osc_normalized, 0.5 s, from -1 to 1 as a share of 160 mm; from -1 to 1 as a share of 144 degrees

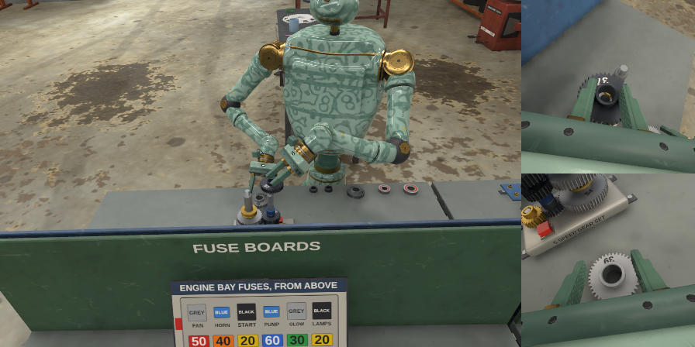R 376 -185 54, 81 10 -57, 9 -99 -3, 60. L 536 -54 272, 56 -60 -57, -72 -69 1, 31. Base. Camera 1419 330 1018, -72 -35 -60, -40 92 -5

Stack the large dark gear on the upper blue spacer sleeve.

[-0.002, 0.003, -0.077, -0.002, -0.003, -0.003, -0.09, 0.014, -0.042, -0.097, -0.004, -0.001, 0.000, 1.00, 0.000, 0.000, 0.000]
